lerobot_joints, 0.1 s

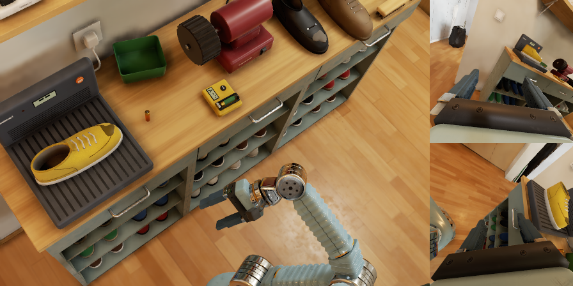R joints 27 -50 -1 104 25 83 77, 224 -296 964, 76 31 -57, 65 -42 64, 68. L joints 16 -3 -3 102 71 70 94, 505 242 910, 57 -82 -7, -76 -56 32, 94. Torso joints 215. Camera 280 70 2169, -3 -42 -91, -99 -12 9
{"right_j1.pos": 26.5, "right_j2.pos": -49.8, "right_j3.pos": -0.9, "right_j4.pos": 103.6, "right_j5.pos": 25.4, "right_j6.pos": 82.5, "right_j7.pos": 76.9, "right_grip.pos": 72, "left_j1.pos": 16.3, "left_j2.pos": -3.1, "left_j3.pos": -3.4, "left_j4.pos": 102.0, "left_j5.pos": 71.5, "left_j6.pos": 70.2, "left_j7.pos": 93.8, "left_grip.pos": 100, "t1.pos": 214.8}

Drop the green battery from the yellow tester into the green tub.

{"right_j1.pos": 26.3, "right_j2.pos": -50.5, "right_j3.pos": -1.4, "right_j4.pos": 105.5, "right_j5.pos": 25.3, "right_j6.pos": 81.6, "right_j7.pos": 76.0, "right_grip.pos": 72, "left_j1.pos": 15.9, "left_j2.pos": -2.8, "left_j3.pos": -4.5, "left_j4.pos": 103.3, "left_j5.pos": 71.9, "left_j6.pos": 70.3, "left_j7.pos": 92.1, "left_grip.pos": 100, "t1.pos": 238.6}
